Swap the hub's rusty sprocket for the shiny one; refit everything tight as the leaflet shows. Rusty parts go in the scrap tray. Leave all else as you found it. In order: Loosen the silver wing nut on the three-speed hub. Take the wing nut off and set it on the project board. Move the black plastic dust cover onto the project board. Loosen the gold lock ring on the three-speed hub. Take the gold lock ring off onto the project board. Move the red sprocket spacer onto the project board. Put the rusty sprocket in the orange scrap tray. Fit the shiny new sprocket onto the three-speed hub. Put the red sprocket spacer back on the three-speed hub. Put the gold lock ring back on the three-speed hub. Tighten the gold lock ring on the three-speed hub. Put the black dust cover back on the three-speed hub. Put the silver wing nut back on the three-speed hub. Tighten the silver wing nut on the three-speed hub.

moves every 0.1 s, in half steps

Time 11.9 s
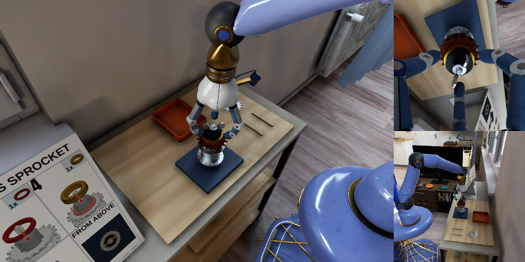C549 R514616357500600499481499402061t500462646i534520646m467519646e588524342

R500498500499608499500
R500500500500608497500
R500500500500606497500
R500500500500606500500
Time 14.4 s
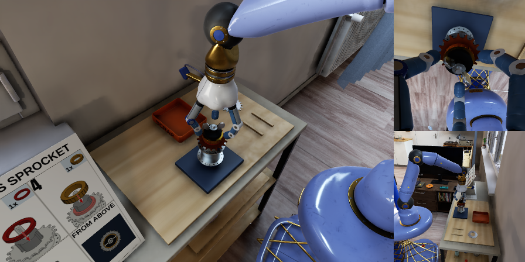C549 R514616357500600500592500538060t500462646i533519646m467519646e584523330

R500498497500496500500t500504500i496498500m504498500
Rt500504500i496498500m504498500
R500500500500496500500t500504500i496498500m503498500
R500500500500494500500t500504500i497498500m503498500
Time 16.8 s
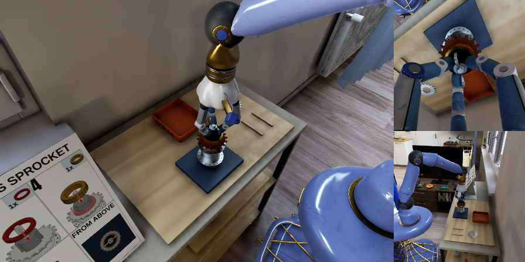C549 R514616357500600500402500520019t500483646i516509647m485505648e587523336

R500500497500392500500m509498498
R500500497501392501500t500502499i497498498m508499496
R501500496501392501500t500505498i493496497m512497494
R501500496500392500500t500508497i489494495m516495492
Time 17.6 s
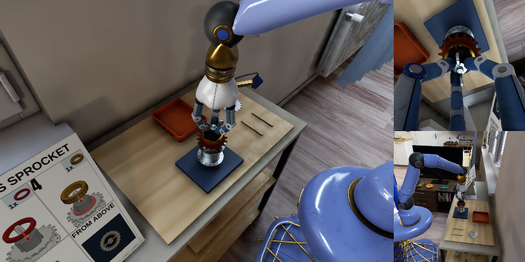C549 R513616357500600500487500401014t500485646i514508646m486502648e588525342

R503498497501392501500
R503498497501392501500
R504498498501392501500
R504498498500392500500
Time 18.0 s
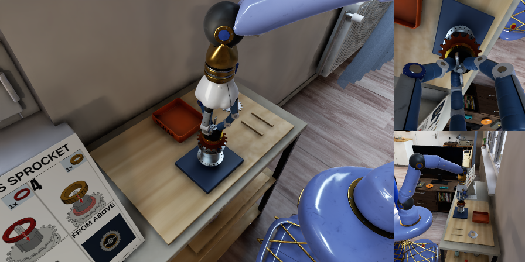C549 R513616357500600500563500423014t500485646i514508646m486502647e589525346

R504498498500400500500t500505498i493496497m512497495
R504498498500440500500t500502499i498499499m504500498
Rt500499500i500501500m499500500
R503498500500504500500t500499500i501501500m499501500
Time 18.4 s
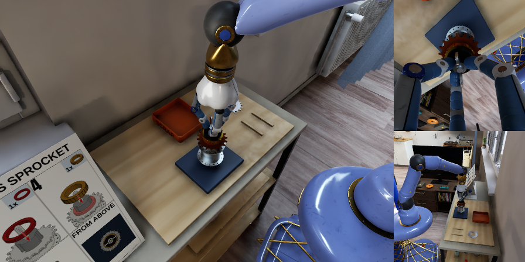C549 R513616357500600500592500460016t500484646i515508646m485502648e590526349

R503500500500514500500t500499500i502501500m499502500
R503500500500524500500t500498500i502501500m499503500
R503500500500538500500t500495499i505503500m495506499
R501500499499566499500t500487500i510506501m488512499
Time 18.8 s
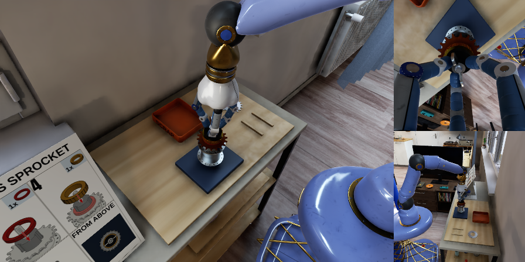C549 R514616357500600500583500444022t500480646i517509646m482504647e590526347

R500500500499594499500t500483500i514508501m482516498
R499500501499606499500t500484500i514509500m485513499
R500500500499606499500t500492500i509505500m492507500
R500498500500606500500i504503500m498502501
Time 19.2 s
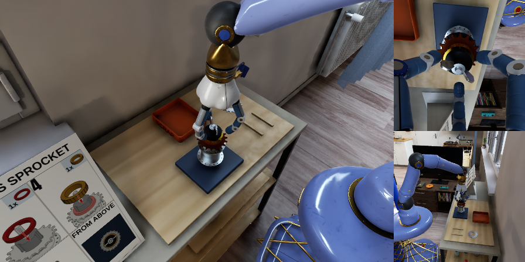C549 R514616357500600499522499403060t500462646i532518647m466519646e589525343

R499498499500608497500
R500500500499606499500
R500502500499606499500
R501500499499606499500m501500500
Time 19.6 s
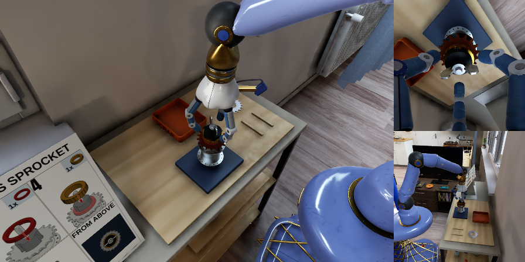C549 R514616357500600500445500417061t500462646i533519647m466519647e588524340

R500498500499608499500
R500498500500608500500
R500500500500606500500
R500500500499606499500
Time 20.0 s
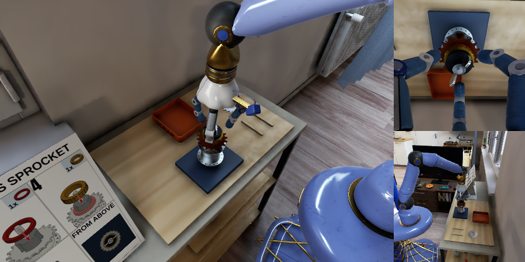C549 R514616357500600500401500483061t500462646i533519647m467520647e587524337

R499500501499608499500
R500500500499608499500
R500500500499606499500
R500500500500606500500
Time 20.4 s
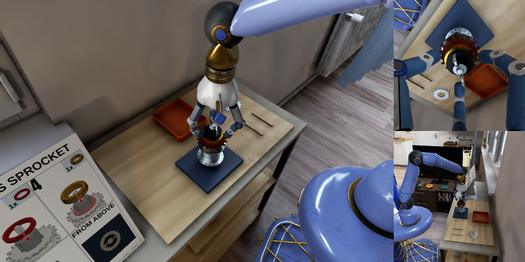C549 R514616357500600500420501560061t500462646i533519647m467520647e586524335

R500500500500606500500
R501500499499606499500
R500500500499608499500
R500500500500608500500
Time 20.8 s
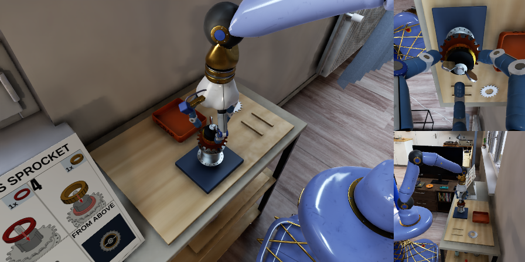C549 R514616357501600500489501599061t500462646i533519647m467520647e585523333

R500498500500606500500
R500498500500606500500
R500500500500608500500
R500500500499608499500
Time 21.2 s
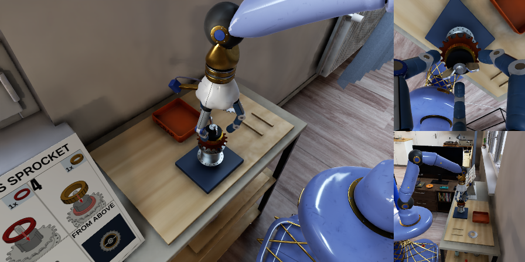C549 R514616357500600500565500576061t500462646i533519647m467520647e585523330

R500500500499600499500
R500500500500562500500
hold
hold
